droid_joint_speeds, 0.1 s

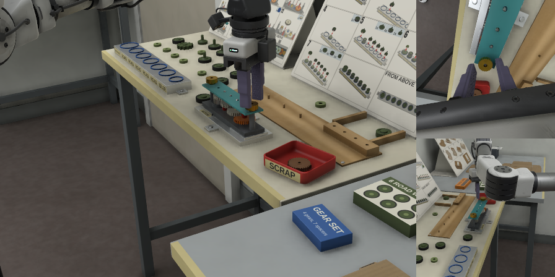R joints -52 92 83 110 85 96 164, 708 -29 87, 0 -1 -100, 68 73 -1, 35. Torso joints 569. Camera 478 -1053 508, 13 89 -43, 98 -17 -6

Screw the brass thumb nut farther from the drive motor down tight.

[0.08, 0.26, -0.32, -0.09, -0.34, 0.23, -0.07, 0.69, 0.000]
